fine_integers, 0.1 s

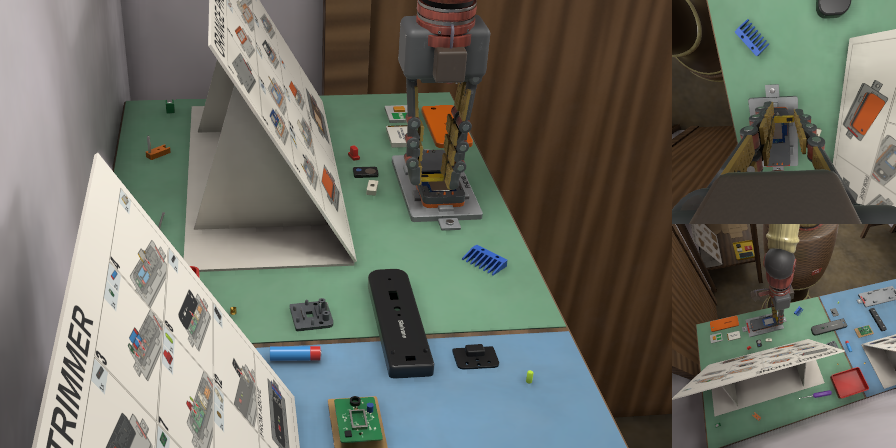R 389 -336 869, 0 0 -100, 97 -22 0, 29. Base. Camera 839 571 1418, -29 -80 -53, -94 33 2
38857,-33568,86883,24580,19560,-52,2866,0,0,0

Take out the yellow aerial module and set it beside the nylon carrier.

43825,-34543,86323,24581,19603,-68,1911,17,11,-2
